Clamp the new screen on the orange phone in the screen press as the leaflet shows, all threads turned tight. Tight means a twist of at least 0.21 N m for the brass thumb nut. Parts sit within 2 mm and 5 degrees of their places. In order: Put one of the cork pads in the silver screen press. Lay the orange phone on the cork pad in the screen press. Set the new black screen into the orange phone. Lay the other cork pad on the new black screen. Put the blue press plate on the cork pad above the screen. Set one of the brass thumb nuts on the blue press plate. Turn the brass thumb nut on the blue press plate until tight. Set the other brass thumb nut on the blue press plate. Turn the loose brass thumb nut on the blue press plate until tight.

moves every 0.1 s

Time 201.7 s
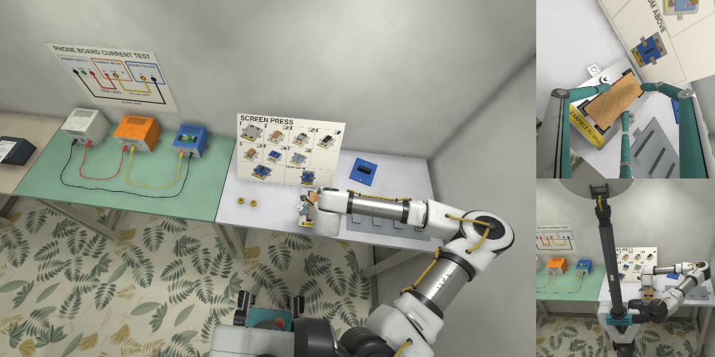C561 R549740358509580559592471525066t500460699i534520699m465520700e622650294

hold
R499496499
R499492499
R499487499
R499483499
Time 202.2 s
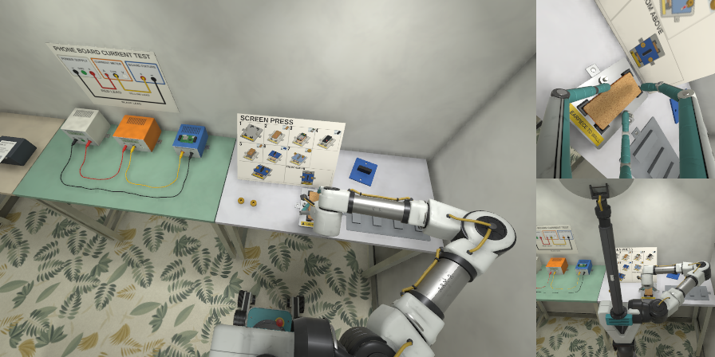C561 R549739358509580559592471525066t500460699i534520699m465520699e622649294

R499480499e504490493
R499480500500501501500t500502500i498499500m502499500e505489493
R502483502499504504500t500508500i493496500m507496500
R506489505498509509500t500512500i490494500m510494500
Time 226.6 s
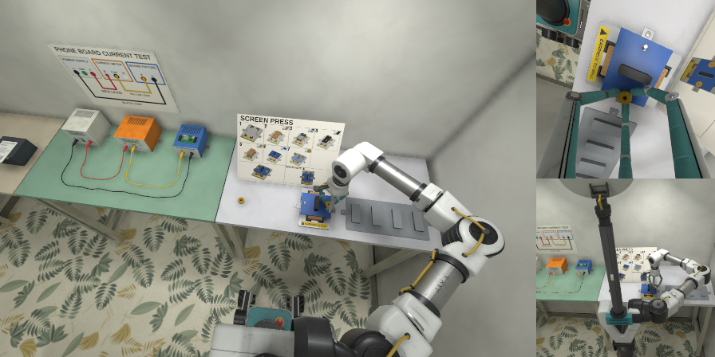C561 R560741356500600500539501592022t500481699i515507699m485508699e623658294

R499499499500575500500
R499499498501576500500t500509497i492494497m506492497
R499499498501576500500
R499499498500576500500t500510497i491494497m507491497e501500498
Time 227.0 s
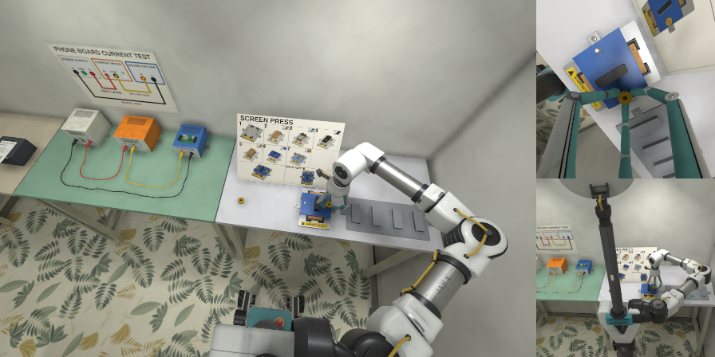C561 R560740356500600500596500527022t500482699i515508699m485508699e623657293

R499499499500576500500
R498499499500576500500
R498500499500576500500
R498499499500575500500e500499500
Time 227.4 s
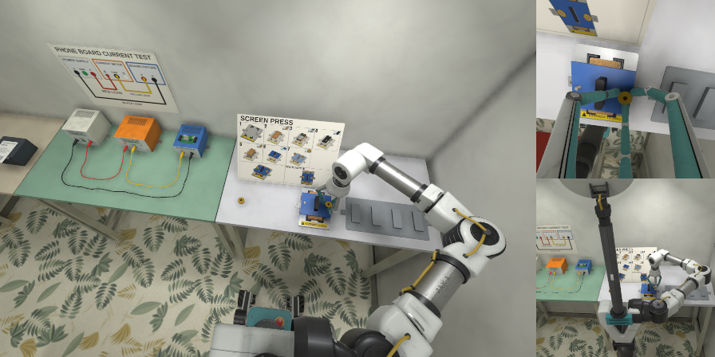C561 R560741356500600500581501442022t500482699i515508699m485508699e623658294

R498499499500575500500t500510497i490492496m510490496
R498499499500576500500t500511497i488491495m511489495
R498499499500576500500t500512497i487490495m512489495
R498499499500576500500e500499500
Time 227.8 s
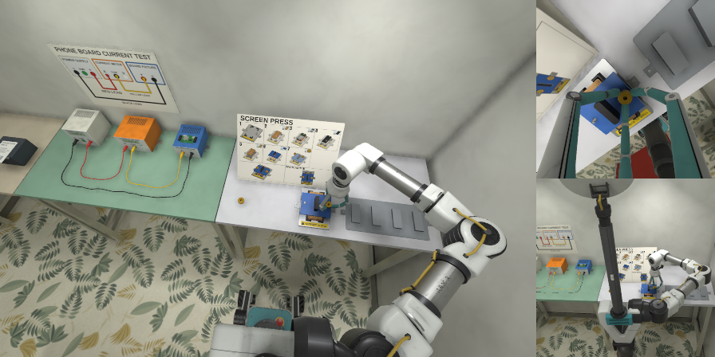C561 R560741356500600500505500400021t500482699i515508699m485508699e623657294

R498499500500576499500t500512496
R498499500500576500500
R498500500500576500500
R498499500500576500500e500500500
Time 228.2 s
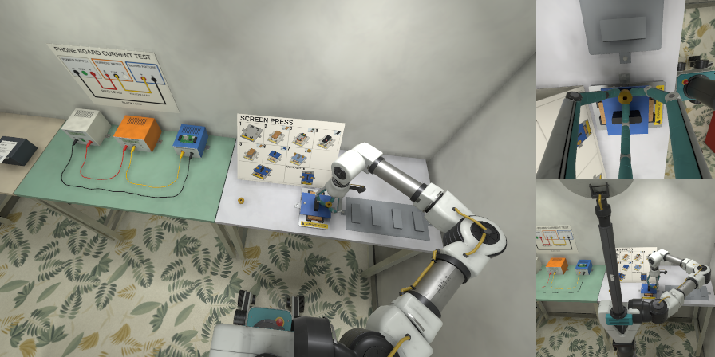C561 R560741356500600500425500434021t500482699i515508699m486508699e623657294

R498499500500576500500
R499499500500572500500t500509497i490493496m508491496
R499499500500551500500t500503499i496498499m502497499
R499498499500523500500t500501500i500501500m499501500
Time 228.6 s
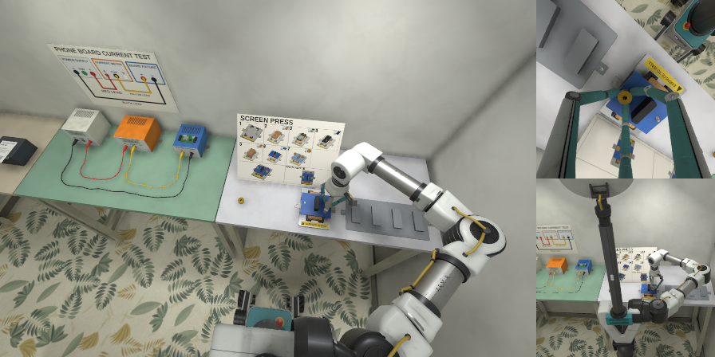C561 R560741356500600500400500502023t500481699i516507699m485508699e622657294

R499498499500485500500t500499500i501501500m499501500
R499498499500454500500t500499500i501501500m498501500e501499499
R499498499499434500500t500498500i502501500m498501500
R499497499500427500500
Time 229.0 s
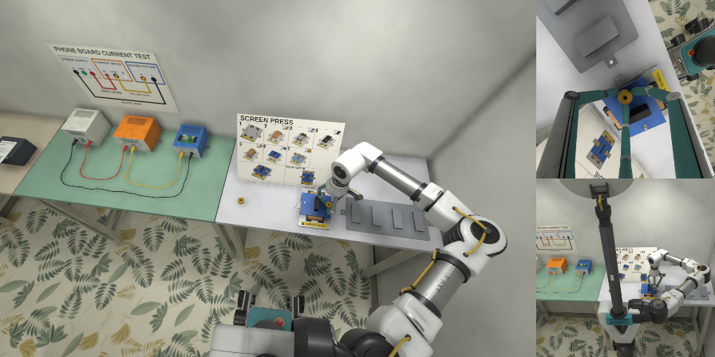C561 R560740355500600499412500452027t500479699i518509700m483510699e622656294

R499496500500425500500
R499496499500424500500i502501500m499501500e501499499
R499497499500424500500i501501500m498501500e500499500
R499498499500424500500i501501500
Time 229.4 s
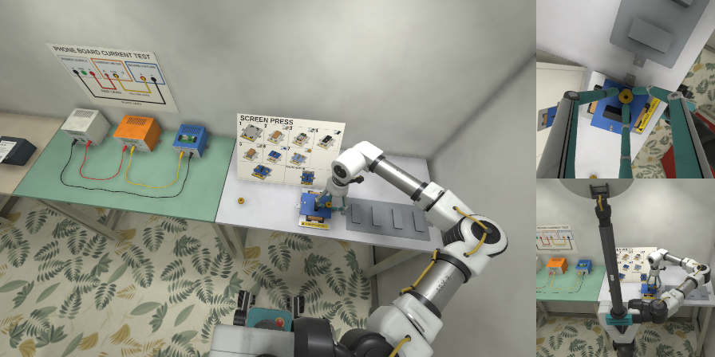C561 R560739355500600500482500402030t500478699i520510700m482511699e622656294

R499498499500424500500i500501500
R499499499500424500500m499500501
R499499499500424500500t500499501e501500498
R499499499500424500500
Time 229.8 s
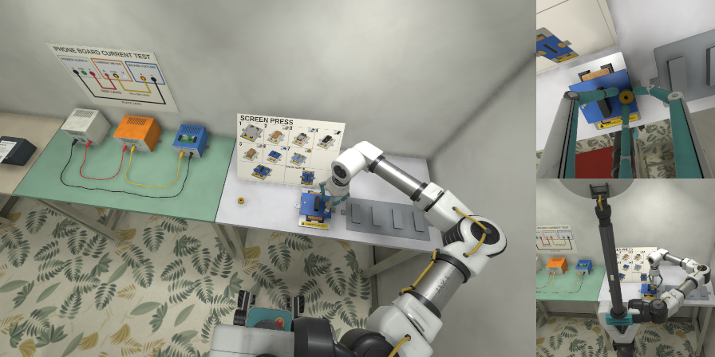C561 R560740355500600500566499425032t500478700i519511700m480511700e622657294

R499498499500424500500t500499500
R499499499500425500500
R499499499500425500500e502501498
R499499499500424500500
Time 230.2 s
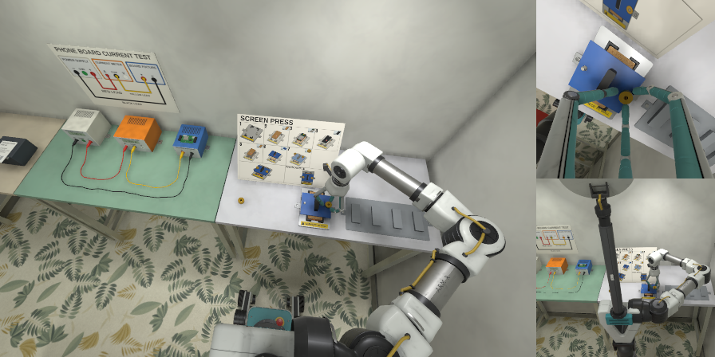C561 R560740356501600500600499504032t500477699i519511700m480511700e623657294

R499499499500424500500
R499499499500424500500
R499500499500424500500e502501498
R499501499500424500500t500502500i497499500m503498500
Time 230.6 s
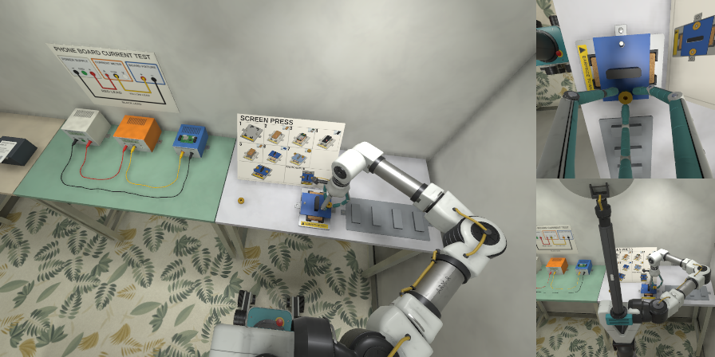C561 R560740355500600500558499581032t500477699i519511700m480511700e623657294

R499501499500424500500t500508500i492496500m508496500
R499501499500429500500t500511500i490495500m510495500
R499500499500449500500t500502499i496498498m505498498
Rt500505497i492494496m511496495
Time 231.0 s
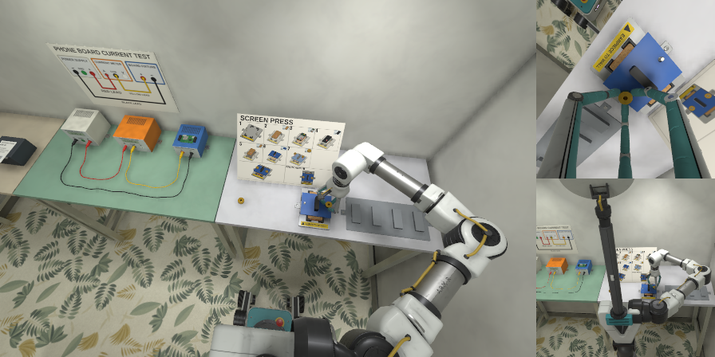C561 R560740355500600501488499599023t500482699i515509700m483508700e623657293

Rt500509495i486490493m517493492
Rt500506498i491493496m512496496
Ri491494497
Rm511497497
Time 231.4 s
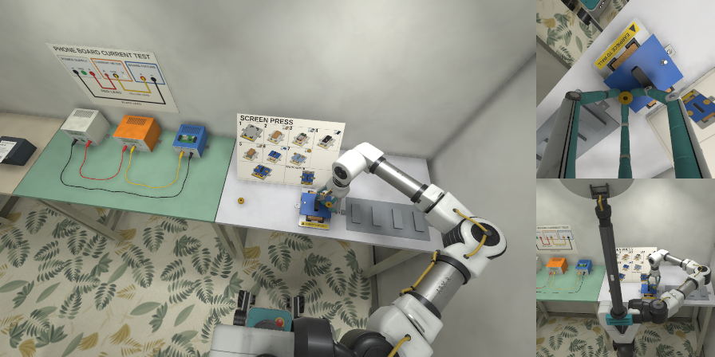C561 R560740355500600500484500599022t500482698i515509699m484507699e623658293

R499499499500513500500e500497499
R499499499500537500500
R498499499500559500500
R498499499500571500500
